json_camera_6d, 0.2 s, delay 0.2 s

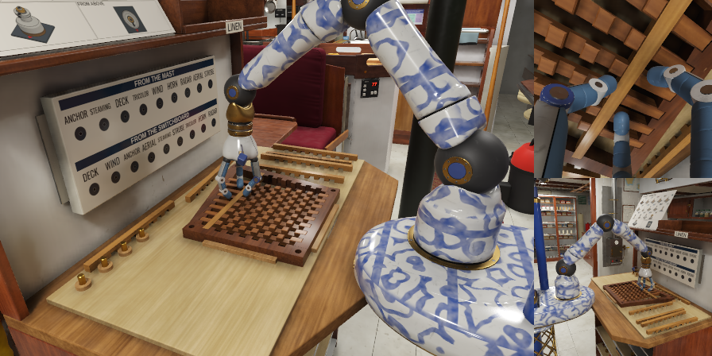R -68 30 956, -3 92 39, -92 -18 35, 41, tips 0 -16 147, 30 18 147, -32 17 145. Base. Camera 487, -2 -90 -43
{"arm": {"position": [-0.068, 0.030, 0.956], "rotation": [-0.393, 0.348, -0.851, -0.919, -0.175, 0.353], "gripper": 0.041, "thumb": [0.000, -0.016, 0.147], "index": [0.030, 0.018, 0.147], "middle": [-0.032, 0.017, 0.145]}, "base": [0.000, 0.000, 0.000]}

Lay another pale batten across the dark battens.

{"arm": {"position": [-0.112, -0.011, 0.985], "rotation": [-0.361, 0.380, -0.852, -0.930, -0.216, 0.298], "gripper": 0.042, "thumb": [0.000, -0.016, 0.147], "index": [0.031, 0.018, 0.147], "middle": [-0.031, 0.018, 0.147]}, "base": [0.000, 0.000, 0.000]}
